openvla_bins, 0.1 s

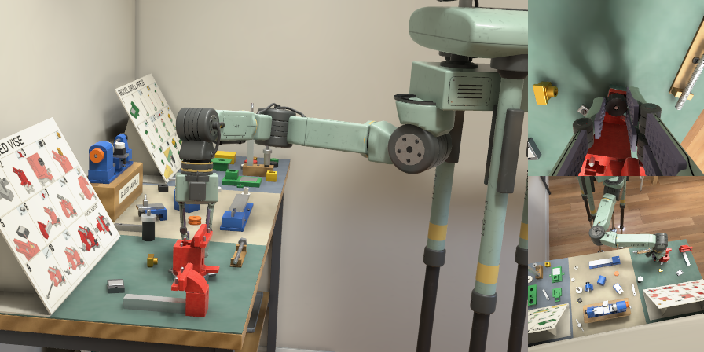R -138 142 1520, -3 99 10, 99 1 13, 24. Base. Camera 1355, 4 -97 -24

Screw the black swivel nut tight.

128 128 128 129 95 125 82 128 128 128
